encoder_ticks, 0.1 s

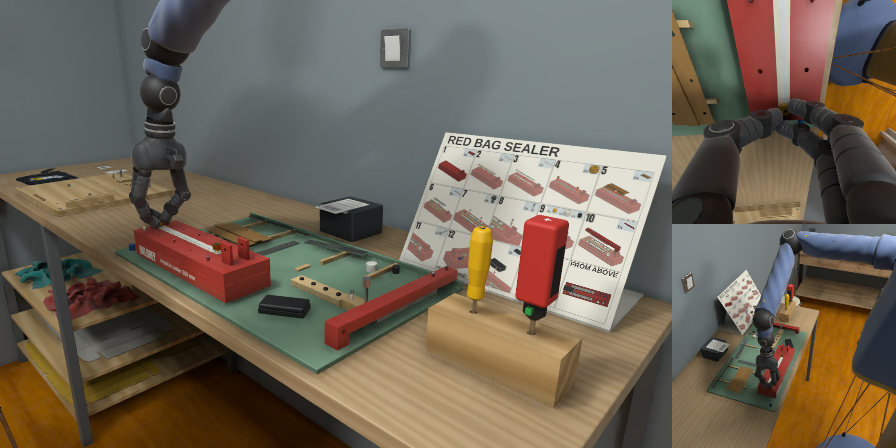R joints 88 4 -121 106 -53 -7 2, 536 162 92, -8 11 -99, -99 -11 7, 0, tips 0 -13 175, 15 14 178, -15 0 173. Torso joints 900. Camera 260 -917 406, 54 79 -30, 82 -57 0
3045,2090,670,3248,1443,1967,2076,0,0,-13,175,15,14,178,-15,0,173,900

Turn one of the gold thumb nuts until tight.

3033,2102,685,3258,1432,1941,2185,0,0,3,167,15,-1,171,-15,-4,171,899
